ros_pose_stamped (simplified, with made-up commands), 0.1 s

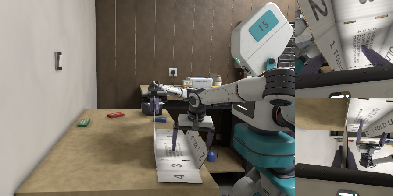R 545 -35 156, 7 95 -29, -99 9 8, 12. L 398 79 16, -1 -38 -93, 100 -8 3, 128. Base. Camera 636 1008 404, -5 -98 -18, -100 5 2
right_pose: {position: {x: 0.5448, y: -0.0345, z: 0.1555}, orientation: {x: -0.524, y: 0.610, z: 0.423, w: 0.418}}
right_gripper: {position: 0.0119}
left_pose: {position: {x: 0.3975, y: 0.0792, z: 0.0165}, orientation: {x: 0.724, y: 0.662, z: -0.133, w: 0.141}}
left_gripper: {position: 0.1279}
base: {forward: 0.0000, left: 0.0000, turn_left: 0.000}

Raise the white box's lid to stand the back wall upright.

right_pose: {position: {x: 0.5323, y: -0.0336, z: 0.1551}, orientation: {x: -0.553, y: 0.604, z: 0.387, w: 0.424}}
right_gripper: {position: 0.0000}
left_pose: {position: {x: 0.3955, y: 0.0801, z: 0.0109}, orientation: {x: 0.723, y: 0.664, z: -0.141, w: 0.129}}
left_gripper: {position: 0.1280}
base: {forward: 0.0001, left: 0.0000, turn_left: 0.000}
